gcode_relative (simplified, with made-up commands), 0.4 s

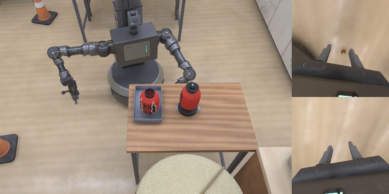R 161 -607 210, 3 -14 -99, -97 -25 0, 50. L 426 160 125, 0 2 -100, 94 -33 -1, 56. Base. Camera 1564 -316 2032, -56 15 -81, 28 96 -1

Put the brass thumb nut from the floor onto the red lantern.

T2 G91 G1 X7.1 Y-54.0 Z-48.2 A-0.9 B0.1 C-1.3 S56.4
